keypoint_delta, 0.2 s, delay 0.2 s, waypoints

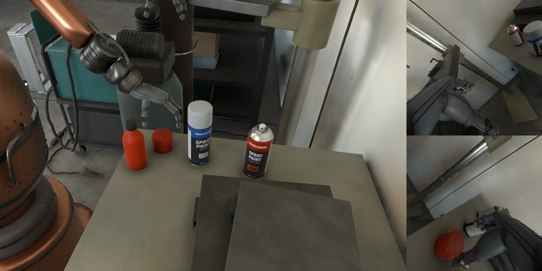R -93 465 603, 13 97 -19, 99 -14 -3, 78, tips 13 -6 104, 17 84 105, 3 85 105, -11 85 102. L -100 276 846, 0 100 1, -100 0 3, 81, tips 13 10 103, 18 -89 104, 3 -90 105, -12 -90 102. Camera 1344, 2 64 77, 100 -3 0

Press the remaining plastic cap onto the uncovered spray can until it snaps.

R500511501495501500504500500t500499500i500501500m500501500r500500500 L501501511499499494499499502t500500500m500500500r490500500
